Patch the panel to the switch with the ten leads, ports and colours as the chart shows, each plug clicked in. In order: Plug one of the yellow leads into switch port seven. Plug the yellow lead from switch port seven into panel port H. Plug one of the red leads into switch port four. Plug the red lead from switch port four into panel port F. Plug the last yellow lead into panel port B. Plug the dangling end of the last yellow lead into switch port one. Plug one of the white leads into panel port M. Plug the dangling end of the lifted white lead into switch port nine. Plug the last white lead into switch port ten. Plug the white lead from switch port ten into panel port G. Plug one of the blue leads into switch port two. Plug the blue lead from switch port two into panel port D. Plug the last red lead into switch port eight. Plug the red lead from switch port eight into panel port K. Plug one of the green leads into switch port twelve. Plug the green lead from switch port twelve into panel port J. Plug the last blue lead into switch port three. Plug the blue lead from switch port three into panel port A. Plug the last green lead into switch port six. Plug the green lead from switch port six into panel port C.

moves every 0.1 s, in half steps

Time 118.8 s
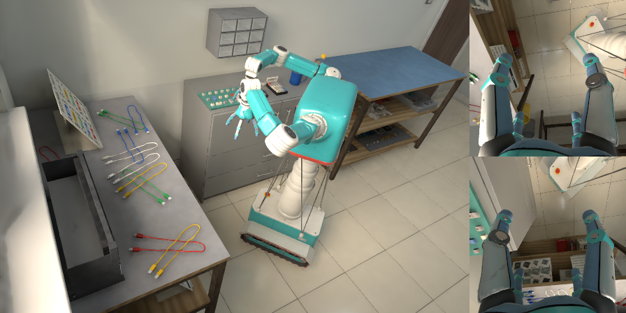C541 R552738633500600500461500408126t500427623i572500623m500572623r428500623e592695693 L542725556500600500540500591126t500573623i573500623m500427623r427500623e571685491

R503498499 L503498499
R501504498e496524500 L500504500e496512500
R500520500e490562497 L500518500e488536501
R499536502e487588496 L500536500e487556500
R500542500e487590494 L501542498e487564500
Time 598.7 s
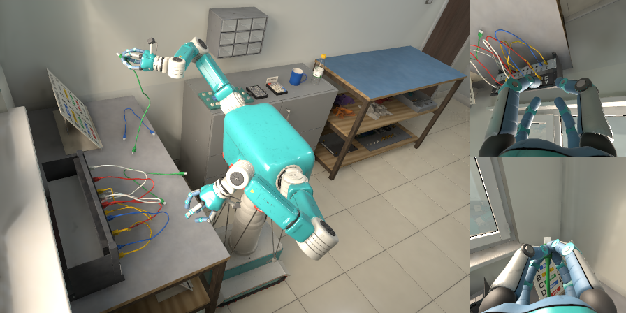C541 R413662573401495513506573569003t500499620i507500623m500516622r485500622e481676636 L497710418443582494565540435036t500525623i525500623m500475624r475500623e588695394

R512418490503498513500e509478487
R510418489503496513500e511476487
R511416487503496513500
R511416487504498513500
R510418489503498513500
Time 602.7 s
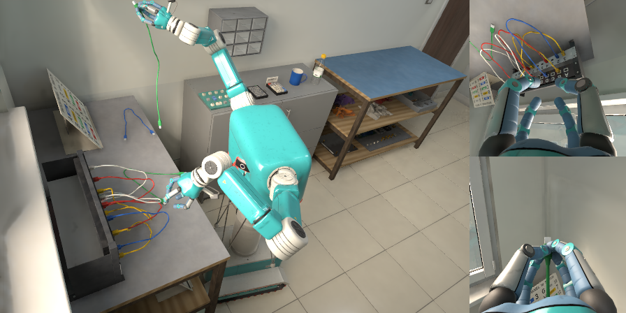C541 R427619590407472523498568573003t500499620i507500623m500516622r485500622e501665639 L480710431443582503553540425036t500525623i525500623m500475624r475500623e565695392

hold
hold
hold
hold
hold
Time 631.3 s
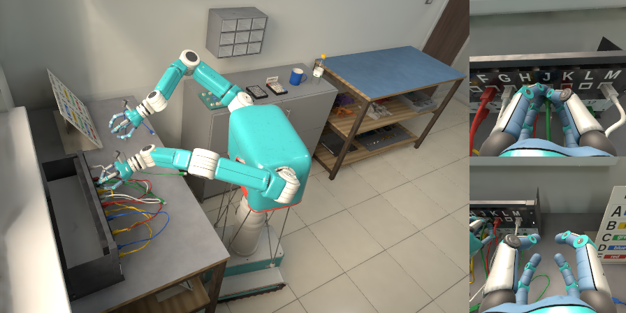C541 R409730533426553458498560580036t500476623i525500623m500525623r475500623e473686622 L406748476418532452444438554002t500501621i506500622m500485622r485500622e502698463

L487498491t500476480
R500498500 L485498490
L481498488
L480500486
hold
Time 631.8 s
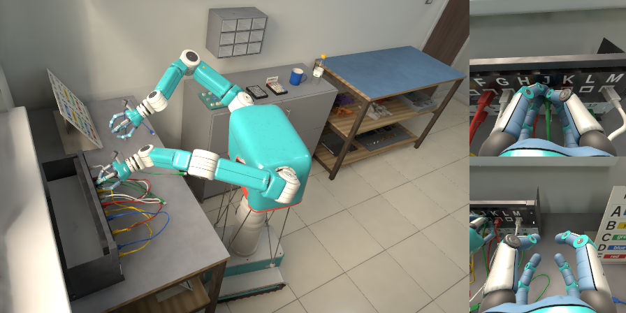C541 R409729533426553458498560580036t500476623i525500623m500525623r475500623e473686622 L405748475418532452444438554002t500500621i506500622m500484623r485500622e502699463

hold
L490500493
L494500495
L499500497
hold
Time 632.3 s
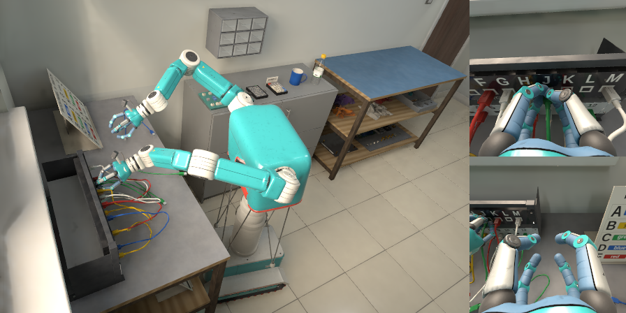C541 R408730533426553458498560580036t500476623i525500623m500525623r475500623e473686622 L405748475418532452444438554002t500500621i506500622m500484623r485500622e502699463

L499498497
hold
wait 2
R504494504492506494500 L501498498
R510492512482514487500 L503496499t500477481i466500468m500536471
R517486524468526475500 Lt500487488i475500478m500528480r526500482
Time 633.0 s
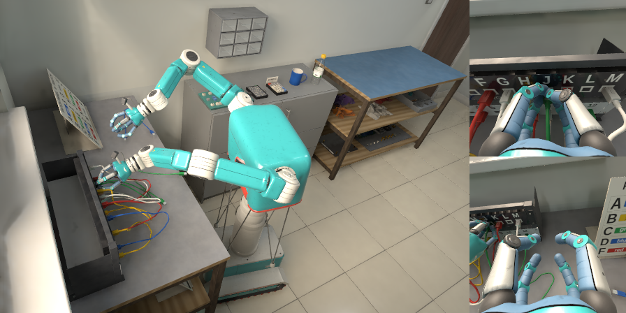C541 R410729535427555459508567574036t500476623i525500623m500525623r475500623e474687623 L405748475418532452444437554002t500500621i507500622m500484623r485500622e502698463

R524482532455538464500 L500496500t500506498i496500494m500510494r509500495
R529478537447546458500 Lt500516501i513500500m500496500r495500501
R530476539444548454500 L500496500t500520503i514500502m500493501r493500502
R530476539444550454500 L502496501t500516503i512500502m500493501r493500501
R531478540444554454500 L505498503m500494501r494500501
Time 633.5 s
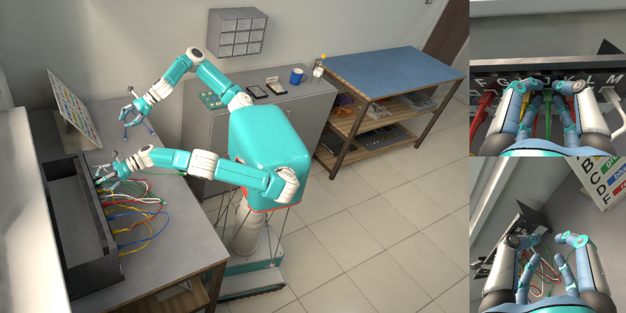C541 R417724545433563460561577519036t500476623i525500623m500525623r475500623e478687633 L405748475418532452444437554026t500519623i520500623m500480623r480500623e502698463

R531478540446554455500e524494532 L511498505r495500500e501492507
R531476540448556456500 L516496508m500496500
R531474540450558457500 L530490517r497500500
R530476539451558455500 L542484523
R530476539451560455500 L553474529r499500500
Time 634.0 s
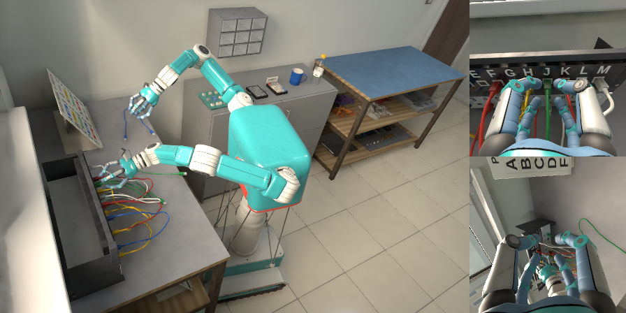C541 R425718556441571462577538450036t500476623i525500623m500525623r475500623e485686642 L412746479418532452444437554032t500521623i521500623m500476623r475500623e504694463

R531476540453562456500 L558466531500498500500t500503500i503500500m500498500r499500500
R531476540456564458500 L564458529506498501500m500499500
R530478539456564458500e527492522 L567454522516496504500i503500500
R530478538456566458500e528492521 L564456496536490509500m500501500
R530476539460566460500e526494520 L561462468557484515500r501500500
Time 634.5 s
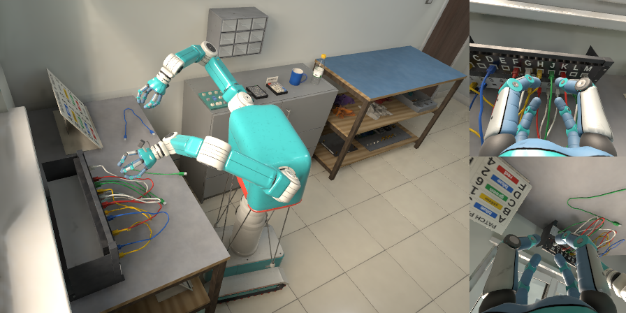C541 R433713567448578465535482408036t500476623i525500623m500525623r475500623e492685649 L429735483419537455445425538036t500524623i524500623m500475623r475500623e510681459

R525478535465560462500 L559466449572480518500
R523482529470552470500 L555466443578476519500e545478393
R516486521479538479500 L556468441579472517500e551488393
R512490513488522487500 L556468441578468514500e558496397
R506496505495510493500 L554470440578466510500
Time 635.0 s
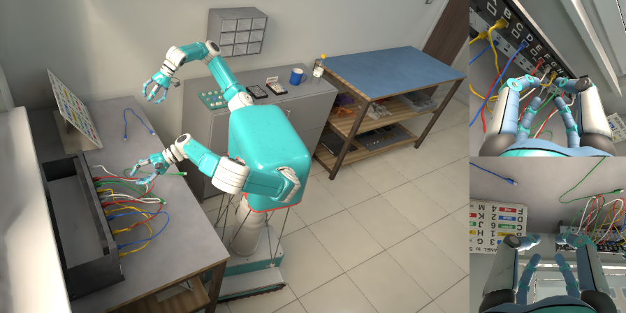C541 R438710573453582467495460409036t500476623i525500623m500525623r475500623e497685652 L444728467421553468459416464035t500524623i525500623m500476623r476500623e523675430

L554468440579464508500
L554466440577462507500
L556468441574460503500
L555470443573456501500
L554468440572454500500e581510444
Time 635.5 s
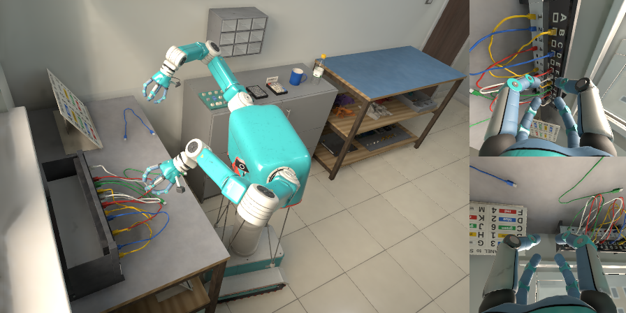C541 R438710573454582466494460409036t500476623i525500623m500525623r475500623e497685652 L459720451429568482489464407035t500524623i525500623m500476623r476500623e543679407

L554468440571452497500e584508452
L556468441570452495500
L554468440569450492500
L552470441566448488500
L548472448558452486500
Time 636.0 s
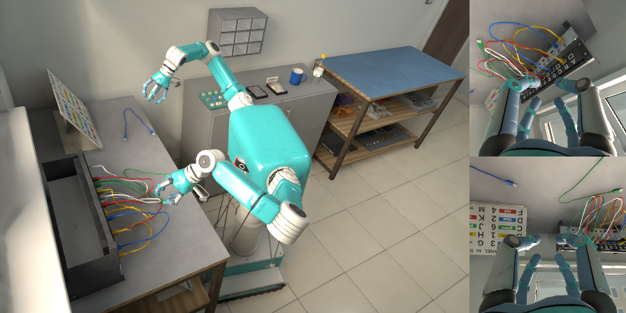C541 R438710573454582466495460409036t500476623i525500623m500525623r475500623e497685652 L474713435438579498535525410035t500524623i525500623m500476623r476500623e564683397

L542474456548458488500
L529482468533470492500
L519488480519482494500
L508494493509492496500
L503496499
